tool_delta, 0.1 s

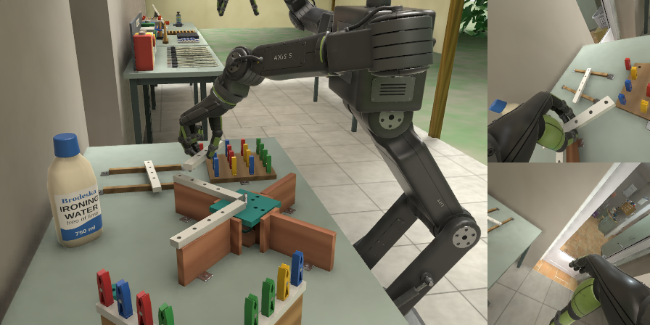R -17 81 1537, 1 100 0, -100 0 -8, 96, tips 15 -12 123, 21 106 124, 4 106 125, -13 107 122, -28 104 102. L -91 337 893, -1 100 0, 95 1 -33, 15, tips 15 -31 124, 24 -61 126, 6 -61 125, -10 -41 57, -21 -40 52. Base. Camera 464, 0 38 93, 100 0 0

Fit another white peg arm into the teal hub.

R501500500500500500500t500500500 L491564497499501518485t501487496i499508497m500506498r500499499l500500500 B500500500
